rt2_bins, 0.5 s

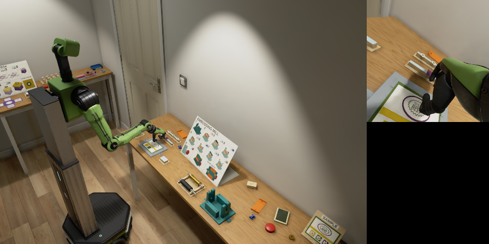R 535 -201 38, 2 0 -100, 99 -12 2, 21, tips 16 22 107, 17 73 108, 7 43 74, -10 40 66. Base. Camera -531 -1608 1390, 57 60 -56, 72 -69 -2

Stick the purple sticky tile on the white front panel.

0 173 122 116 127 127 128 199 128 128 128 128 128 128 128 128 128 128 128 128 128 128 128
